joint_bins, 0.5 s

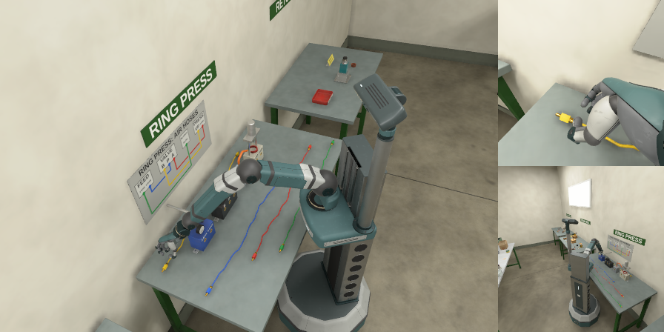R joints 0 59 78 2 46, 785 35 52, 22 43 -87, 81 -58 -9, 14, tips 17 26 106, 17 68 108, 6 43 75. Torso joints 661. Base. Camera 477 1004 1473, -8 -71 -70, -98 17 -7

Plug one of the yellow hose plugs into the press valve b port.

123 154 102 126 132 38 128 128 128 128 128 128 128 128 128 128 128 128 128
